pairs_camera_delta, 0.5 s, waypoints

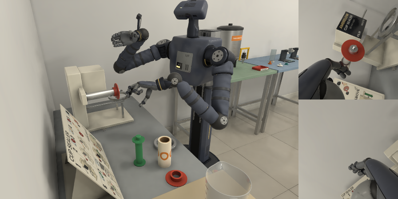R -118 -310 1000, 12 40 -91, -99 9 -10, 96, tips 15 -12 123, 21 106 124, 4 106 125, -13 107 122, -28 104 102. L -72 2 1024, -59 80 4, 78 59 -22, 64, tips 15 -9 125, 23 -88 126, 6 -89 125, -10 -40 65, -21 -39 59. Base. Camera 634, -2 -92 -40

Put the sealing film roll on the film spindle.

R: position x=+0 y=+0 z=+0 | L: position x=+51 y=+44 z=-70 rotation rx=+26.5 ry=-15.6 rz=-14.1 grip=+8 thumb thumb_x=+0 thumb_y=+6 thumb_z=-1 index index_x=+0 index_y=-2 index_z=+0 middle middle_x=+0 middle_y=-1 middle_z=+0 ring ring_x=+0 ring_y=+0 ring_z=+0 little little_x=+0 little_y=+0 little_z=+1
